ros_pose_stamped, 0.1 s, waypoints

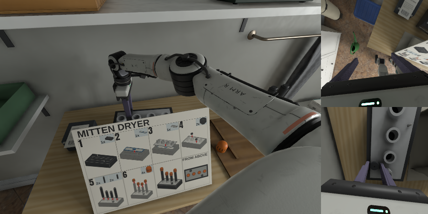R 642 -174 95, 0 0 -100, -86 51 0, 41. L 381 260 275, 0 0 -100, 20 -98 0, 128. Base. Head -32 42. Camera 141 -44 568, 63 -39 -67, -53 -85 0
right_pose: {position: {x: 0.6423, y: -0.1745, z: 0.0949}, orientation: {x: -0.493, y: 0.870, z: 0.002, w: 0.000}}
right_gripper: {position: 0.0410}
left_pose: {position: {x: 0.3806, y: 0.2596, z: 0.2753}, orientation: {x: -0.995, y: -0.099, z: 0.001, w: 0.001}}
left_gripper: {position: 0.1280}
base: {forward: 0.0000, left: 0.0000, turn_left: 0.000}
head: {pan: -0.559, tilt: 0.734}

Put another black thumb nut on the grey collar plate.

right_pose: {position: {x: 0.6422, y: -0.1754, z: 0.0944}, orientation: {x: -0.686, y: 0.728, z: 0.002, w: 0.000}}
left_pose: {position: {x: 0.3805, y: 0.2587, z: 0.2762}, orientation: {x: -0.996, y: -0.092, z: 0.002, w: 0.000}}
base: {forward: -0.0001, left: 0.0000, turn_left: 0.000}
